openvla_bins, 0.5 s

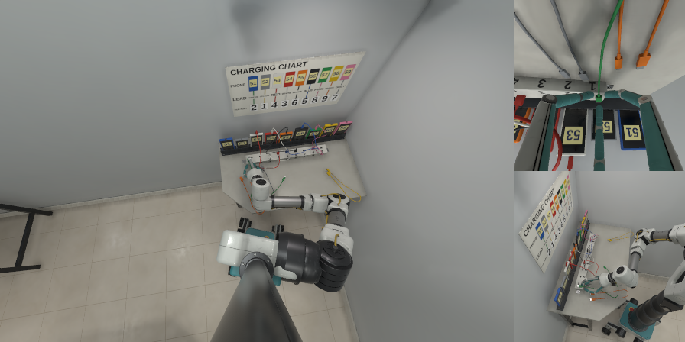R -40 -43 1117, -20 -43 88, -93 -21 -31, 25, tips 0 -19 199, 16 9 200, -17 10 199. Base. Camera 1078, 0 -36 -93

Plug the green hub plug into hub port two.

130 132 134 150 123 131 15 128 130 128 127 127 128 130 127 128 128 128 128
